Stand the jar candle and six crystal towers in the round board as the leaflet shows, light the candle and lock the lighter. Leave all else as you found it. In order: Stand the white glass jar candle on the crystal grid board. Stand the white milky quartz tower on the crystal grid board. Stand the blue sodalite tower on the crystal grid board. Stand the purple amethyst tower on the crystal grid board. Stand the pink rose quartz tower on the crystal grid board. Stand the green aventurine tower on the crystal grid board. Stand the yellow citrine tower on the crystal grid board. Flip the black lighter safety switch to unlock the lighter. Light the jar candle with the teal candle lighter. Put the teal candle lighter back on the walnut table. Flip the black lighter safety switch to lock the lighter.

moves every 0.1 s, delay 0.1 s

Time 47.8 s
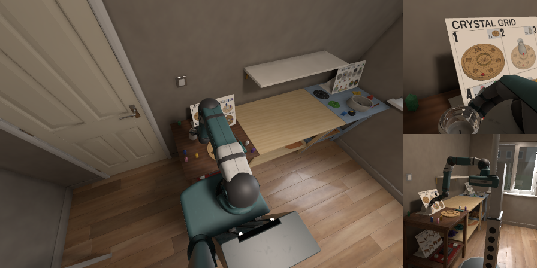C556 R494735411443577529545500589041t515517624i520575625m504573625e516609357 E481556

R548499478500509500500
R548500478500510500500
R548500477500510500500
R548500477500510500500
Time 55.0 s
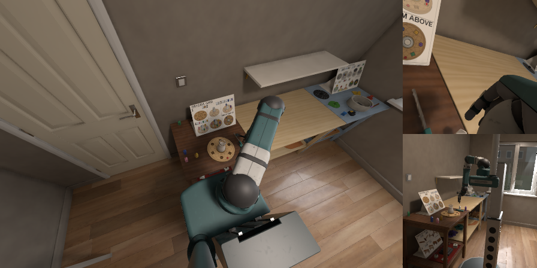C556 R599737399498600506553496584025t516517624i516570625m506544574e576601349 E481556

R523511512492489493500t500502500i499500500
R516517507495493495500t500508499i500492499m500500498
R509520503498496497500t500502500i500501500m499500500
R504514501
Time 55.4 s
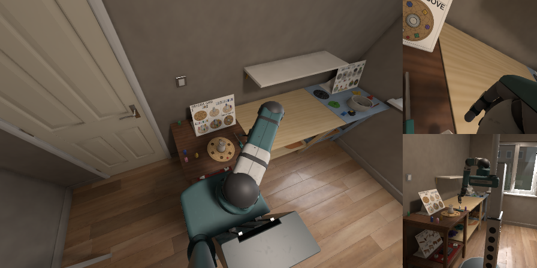C556 R606744402505600498543500590017t516523624i515567625m507544573e579609348 E481556

R501505500
hold
hold
R500513500
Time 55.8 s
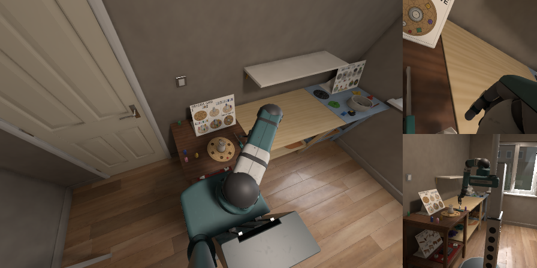C556 R606746402506600498543500590021t516522625i516572625m506544574e579611349 E481556

R501525501
R501526501500501500500
R501520500
R500512499
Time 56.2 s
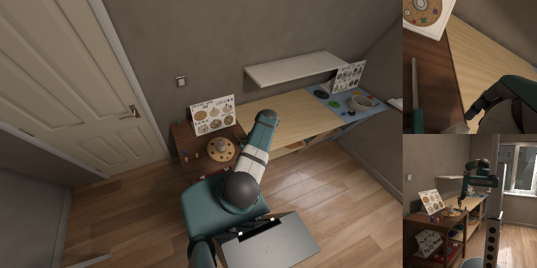C556 R607756402505600497543500590021t516522625i516572625m506544574e579621348 E481556

R500504500500500500500
R500500500
hold
Rt500505500i500496500
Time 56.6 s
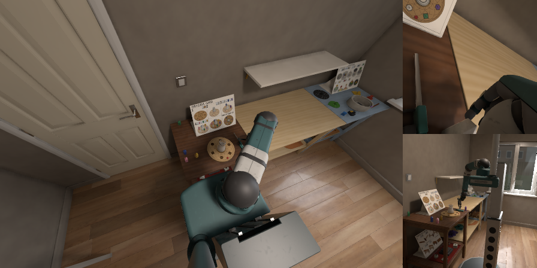C556 R607757402505600497543500590021t516522625i516572625m506544574e579622348 E481556

R500502500
R500503500t500505500i500495500
R500502500t499505500i499495500
Rt499505500i499495500
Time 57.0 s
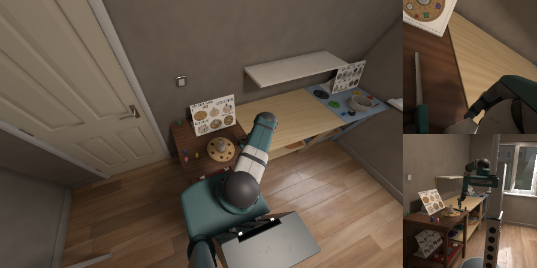C556 R607758402505600497543500590013t515528625i516567625m506544574e579623348 E481556

Rt500505500i500495500
Rt500502499i500498499
R499498499t501505498i501494498m500500498
R495489497m500500497
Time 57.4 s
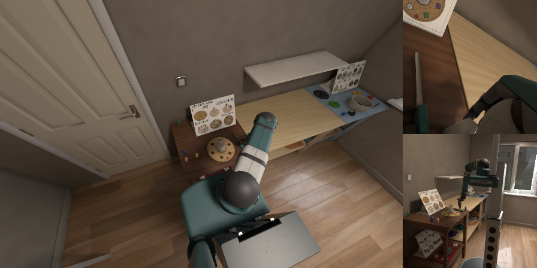C556 R606758402505600497543500590011t515529625i515566625m506544574e579623348 E481556

R489480494500499500500t501506499i501494499m500500497
R476478486500497500500t500506499m500500497
R463481479500495500500m500500497
R457485475500494500500m500500497
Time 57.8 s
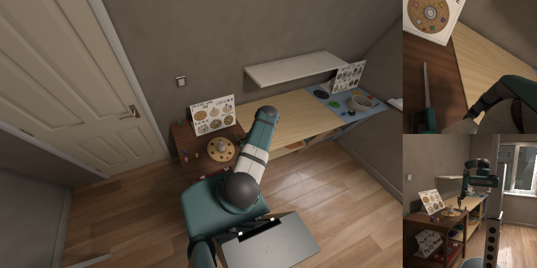C556 R597749396506600498539500592010t515529625i516565625m506544570e576611350 E481556

R455489474499493500500
R454494474499492500500m500500497
R454498474500492500500
R453500474500492500500
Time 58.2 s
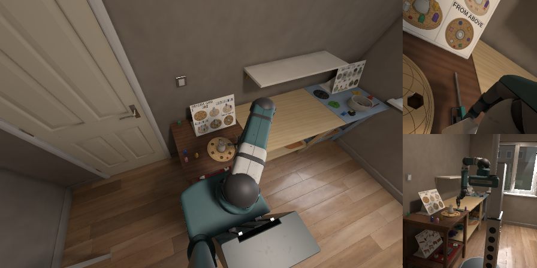C556 R577746385507600499529499596010t515529625i516565626m506544566e568605353 E481556

R453501474499491500500
R453501474499490500500
R453501475500490500500
R457502477500490500500
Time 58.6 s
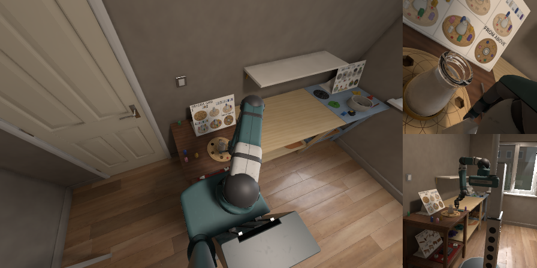C556 R558746373507600499515500599010t515529625i516565626m506544566e557606357 E481556

R464505480500491500500
R476511488500494501500
R488516495
R496511499
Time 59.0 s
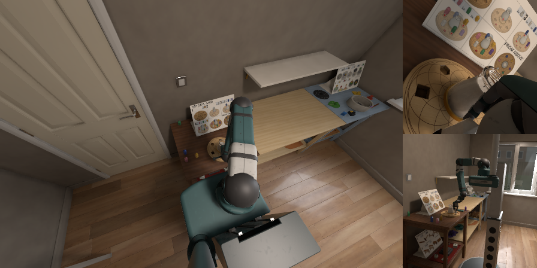C556 R547750368507600500506500600010t515529625i516565626m506544566e549612359 E481556

hold
R499500500
hold
hold
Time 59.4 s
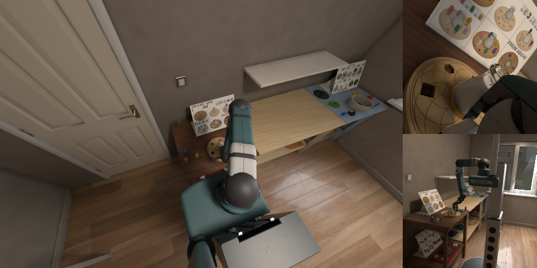C556 R547751368507600500506500600010t515529625i516565626m506544566e549613359 E481556

R500501500500499499500
R500502499500498499500
R500502499
R500502500
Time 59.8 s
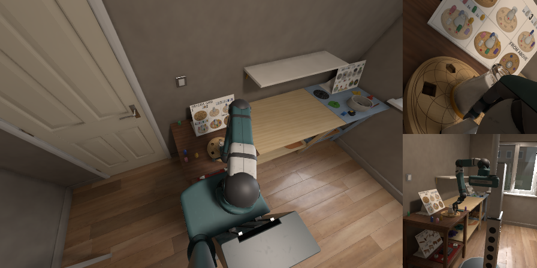C556 R547752367508600500504500600010t515529625i516565626m506544566e548614359 E481556

R500503500
R500503500
R501504500
R501504500
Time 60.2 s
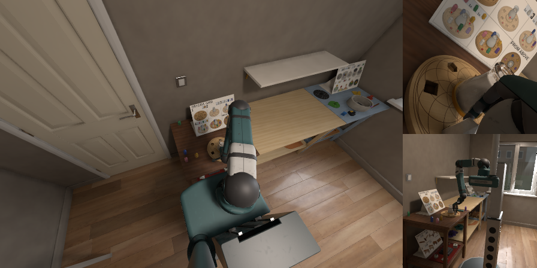C556 R547754367508600500504500600010t515529625i516565626m506544566e549615359 E481556

R500504500
R500504500
R500504500
R500504500
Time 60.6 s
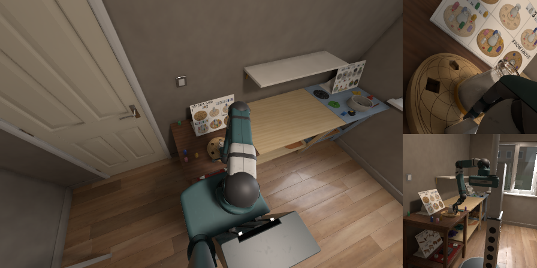C556 R547756367508600500504500600010t515529625i516565626m506544566e549617359 E481556

hold
hold
Rt501504499i500496499
R500500500t500501500i500499500
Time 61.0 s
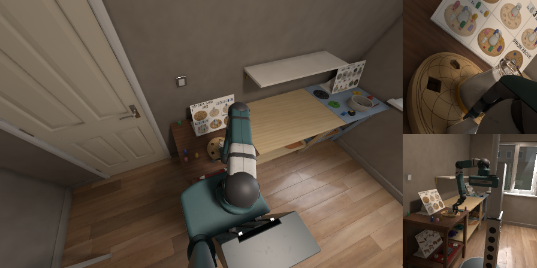C556 R547756367508600500504500600010t515529625i515565625m506544566e548618359 E481556

R500499500t500499500i500501500
R500497500t500497500i500503500
R500489500t500495500i500505500
R498478500500499500500t500493500i500507500m500499503
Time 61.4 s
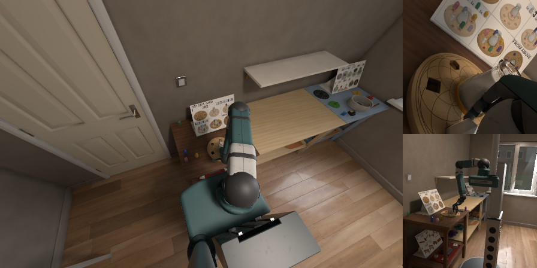C556 R547754367508600500504500600015t515526625i515568626m506544566e548615359 E481556

R488469501500497500500t500495500i500504500m500498504
R478465503500495501500m500500506
R467469505500492502500m500501505
R459474507500490502500m500501504
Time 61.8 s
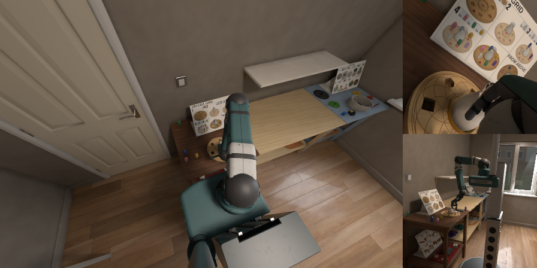C556 R538740369507600501496499600021t515521625i515572626m506543572e540601359 E481556

R456477507500490502500
R455477507500490503500
R455477507499491503500
R455477507499491502500
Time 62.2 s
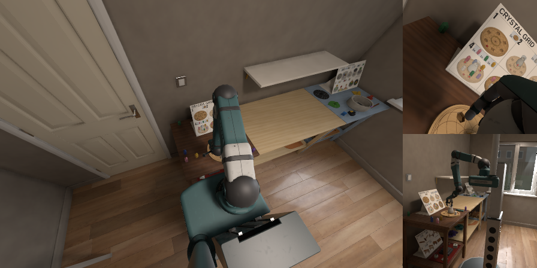C556 R519730372503600501482499598022t515521625i515573626m506543574e525590355 E481556

R454477507500491502500
R454477507500492503500
R455477507499492502500
R454476507499492502500
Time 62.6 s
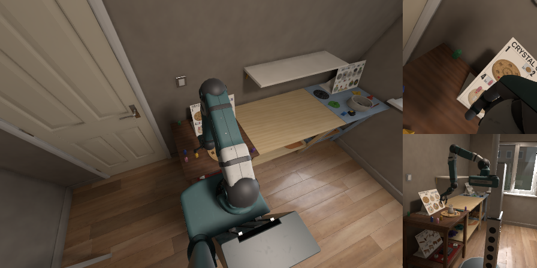C556 R500720375500600501469499595022t515521625i515573626m506543574e513579348 E481556

R454477507499493502500
R455477507499494502500
R457478506499494502500
R460479505499495502500
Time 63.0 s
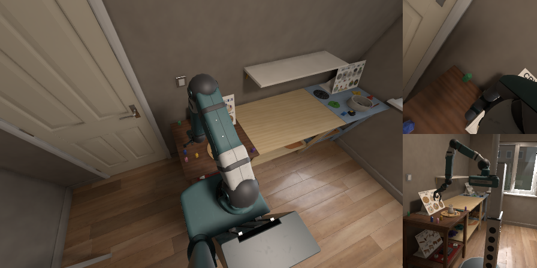C556 R481710378497600499460500591022t515521625i515573626m506543574e505571340 E481556

R466482504499496502500
R474487503499497501500
R485493502500498501500
hold
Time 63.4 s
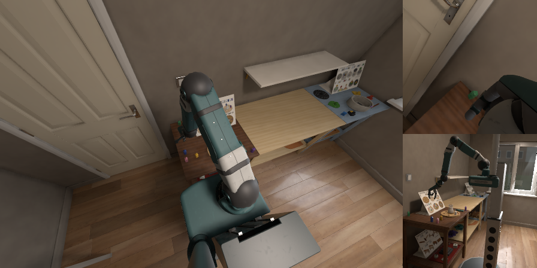C556 R470704380496600498455500589022t515521625i515573626m506543574e501567335 E481556

hold
hold
R500501500
R500506500e500505500
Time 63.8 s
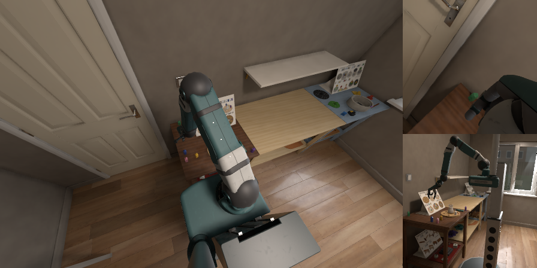C556 R470704380496600498455500589022t515521625i515573626m506543574e501567335 E481556

R500512500e500512500
R501517500e500517500
R501522500e500521501
R500525500e499525502
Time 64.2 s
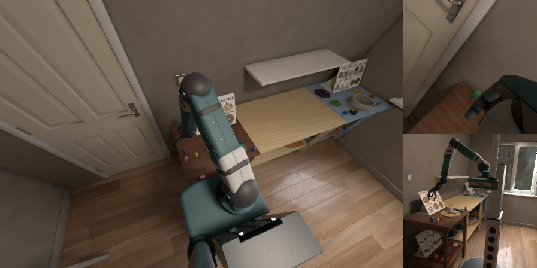C556 R470705380496600498455500589022t515521625i515573626m506543574e501568336 E481556

R500524500e499524501
R500521500e500521500
R500520500e500520500
R500520500e500520500
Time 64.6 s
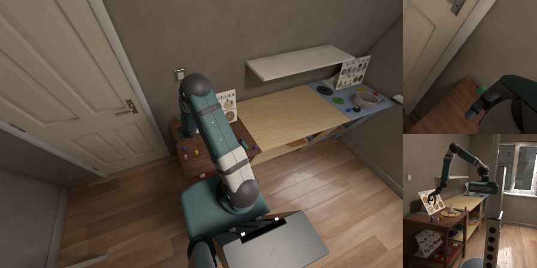C556 R470706380496600498455500589022t515521625i515573626m506543574e501569336 E481556

R500521500e500521500
R500521500e500521500
R500520500e500520500
R500519500e500520500
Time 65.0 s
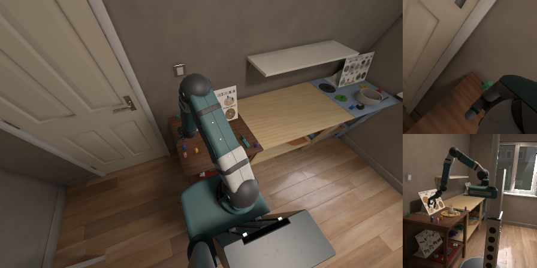C556 R470706380496600498455500589022t515521625i515573626m506543574e501569336 E481556

R500519500e500519500
R500518500e501519500
R501519500e500520500
R501520500e500520500
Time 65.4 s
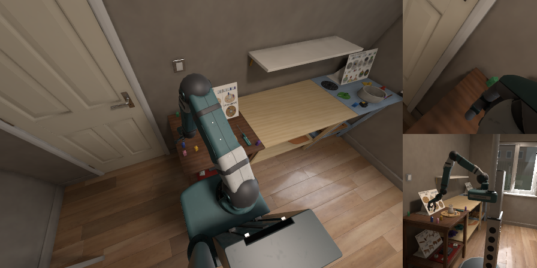C556 R470706380496600498455500589022t515521625i515573626m506543574e501569336 E481556

R500519500e500520500
R500516500e501517498
R500511500e502512497
Re501506498
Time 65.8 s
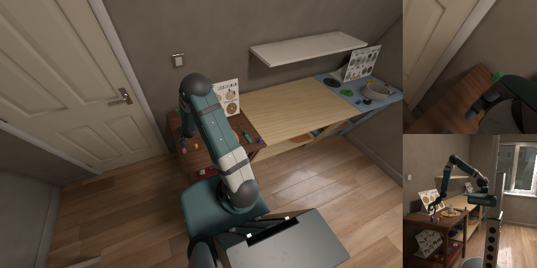C556 R470704380495600498455499589022t515521625i515573626m506543574e501567335 E481556

hold
hold
hold
hold
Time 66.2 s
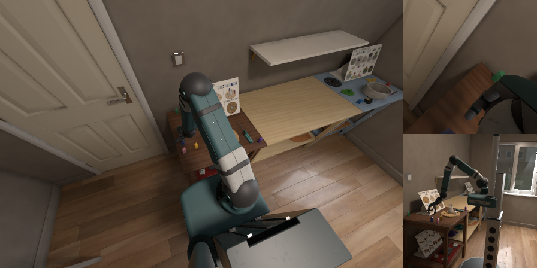C556 R470704380496600498455500589022t515521625i515573626m506543574e501567335 E481556

R499513500500499499500
R499526499500498499500
R499528499
R499522500
